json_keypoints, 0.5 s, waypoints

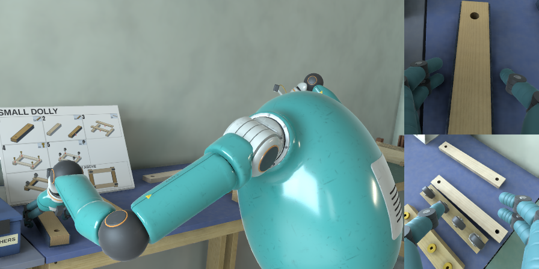R 304 -552 244, 66 26 -70, 36 -93 0, 71, tips 0 -45 146, 12 43 147, -12 43 147. L 602 259 29, 59 -39 -71, -55 -83 0, 75, tips 0 47 146, 12 -45 147, -12 -45 147. Base. Camera -272 1210 535, 42 -89 -19, -89 -44 9
{"right": {"points": [223.9, -583.2, 327.6, 287.2, -509.8, 243.5, 320.2, -594.4, 243.5], "thumb": [0.0, -44.7, 145.9], "index": [11.5, 43.2, 146.7], "middle": [-11.5, 43.2, 146.7]}, "left": {"points": [531.8, 305.9, 113.8, 576.0, 219.4, 28.9, 628.4, 298.3, 28.7], "thumb": [0.0, 46.7, 146.2], "index": [11.5, -45.2, 146.9], "middle": [-11.5, -45.2, 146.9]}, "base": [0.0, 0.0, 0.000]}

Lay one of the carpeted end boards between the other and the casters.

{"right": {"points": [224.0, -583.3, 327.5, 287.2, -509.6, 243.4, 320.4, -594.8, 243.4], "thumb": [0.0, -44.5, 145.9], "index": [11.5, 43.3, 146.8], "middle": [-11.5, 43.3, 146.8]}, "left": {"points": [531.2, 306.6, 106.4, 577.4, 223.8, 21.2, 625.1, 295.5, 20.8], "thumb": [0.0, 42.7, 146.2], "index": [11.5, -40.2, 146.9], "middle": [-11.5, -40.3, 146.8]}}
